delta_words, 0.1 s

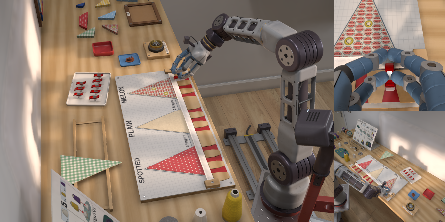R 49 1023 1400, -68 72 -14, -21 -1 98, 0, tips 18 -8 146, 18 5 146, -18 9 146, -18 -9 146. Base. Camera 1074, 0 66 75, 100 -1 0

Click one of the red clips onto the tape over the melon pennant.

R left 5 down 1 near 1 tipaway 0t500502499i500496498m500496498r500504498 B500500500
